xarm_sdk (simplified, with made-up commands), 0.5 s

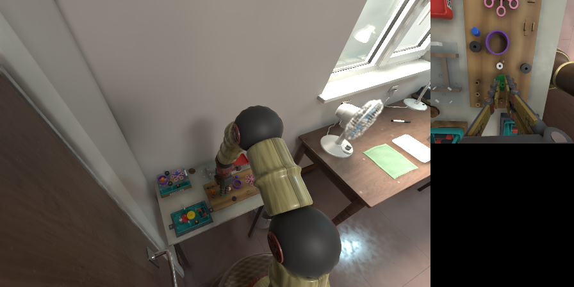R 543 48 41, -1 0 -100, -95 -31 1, 11. Camera 57 179 978, 66 -12 -74, -17 -99 0
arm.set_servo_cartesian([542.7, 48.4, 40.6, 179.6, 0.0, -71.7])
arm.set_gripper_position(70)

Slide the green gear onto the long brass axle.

arm.set_servo_cartesian([531.8, 64.9, 87.5, 179.7, 0.0, -71.7])
arm.set_gripper_position(3)
